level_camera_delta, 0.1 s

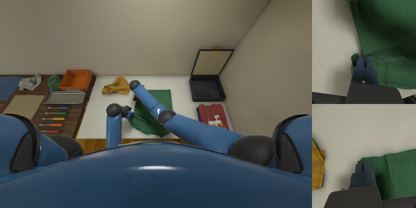R -144 754 524, -3 88 47, 100 4 0, 2. L -179 705 277, 16 95 28, 87 0 -49, 3. Base. Head 0 63. Camera 796, 0 89 45, 100 0 0

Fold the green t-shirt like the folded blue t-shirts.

R506492500500500504499 L511493500502493499497
